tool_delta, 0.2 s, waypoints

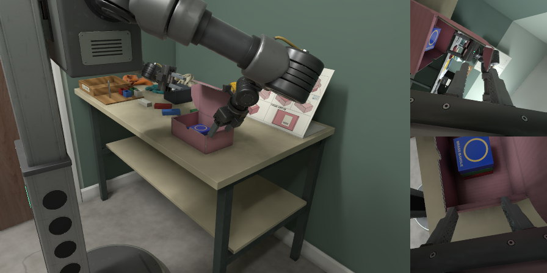R 67 438 994, -34 84 42, 76 -1 64, 72. L -86 337 1241, 71 4 -70, 22 -96 17, 33. Base. Camera 521, 1 42 91, 100 -3 0

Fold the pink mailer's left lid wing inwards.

R496498508501498500501 L528494482508508449523 B500500500
